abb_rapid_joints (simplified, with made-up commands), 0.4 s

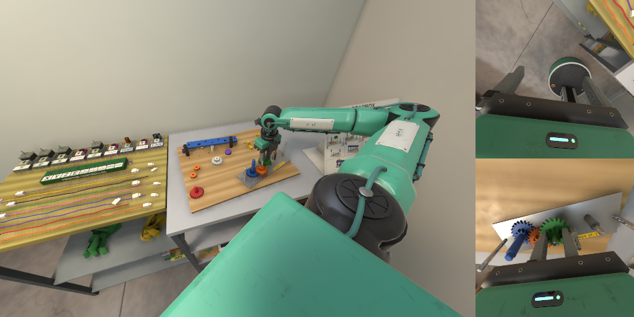R joints 88 97 -98 120 -95 81 34, 388 -525 76, 0 0 -100, -18 -98 0, 27. L joints 110 57 -95 109 104 -97 52, 534 299 267, 0 0 -100, 0 -100 0, 110. Torso joints 639. Base. Head -46 44. Camera 111 -60 584, 50 -51 -70, -72 -70 0
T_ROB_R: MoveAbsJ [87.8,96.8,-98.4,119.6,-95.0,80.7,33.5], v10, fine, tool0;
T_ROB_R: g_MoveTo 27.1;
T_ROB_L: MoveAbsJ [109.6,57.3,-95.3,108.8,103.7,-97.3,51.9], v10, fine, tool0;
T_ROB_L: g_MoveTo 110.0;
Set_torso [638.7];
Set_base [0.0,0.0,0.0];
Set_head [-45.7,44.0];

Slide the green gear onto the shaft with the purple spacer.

T_ROB_R: MoveAbsJ [87.0,96.5,-99.0,119.3,-95.7,79.3,33.7], v30, fine, tool0;
T_ROB_R: g_MoveTo 17.6;
